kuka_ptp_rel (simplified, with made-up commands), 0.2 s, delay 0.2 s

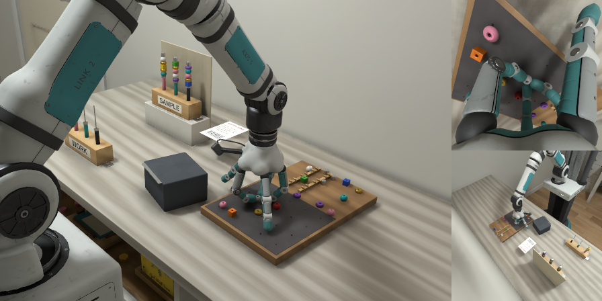R joints -2 35 102 0 43 22, 602 20 26, 0 0 -100, 94 -34 0, 11, tips 0 -14 132, 104 -34 137, 8 11 132, -8 11 132, -108 -35 133. Torso joints 615. Base. Camera -111 -565 622, 64 62 -46, 71 -70 3

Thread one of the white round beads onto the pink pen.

PTP_REL {A1 -1.35, A2 -2.80, A3 0.30, A4 -0.08, A5 2.58, A6 0.90}
GRIP(0.0)
SET_index({index_x -1.1, index_y 0.7, index_z 0.7})
SET_little({little_x 3.3, little_y 1.1, little_z 1.7})
